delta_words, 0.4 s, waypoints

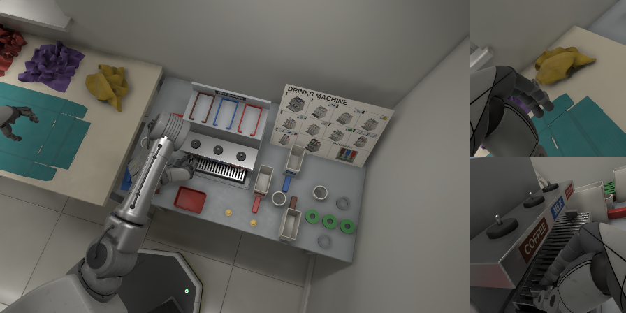R -186 1202 416, 26 57 78, 96 -8 -27, 1, tips 16 38 134, 17 60 135, 7 49 68, -11 47 60. L -769 1002 459, 0 100 0, -40 0 -92, 67, tips 12 -9 134, 26 -92 136, 7 -93 135, -11 -44 71. Base. Camera 1271, 0 94 33, 100 0 0

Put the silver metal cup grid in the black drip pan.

R down 7 tipnear 2 close 1t504534483i507468482m500500500r500500500 L up 1 near 1 open 1t499501500i500500500m500500500r500500500 B500500501
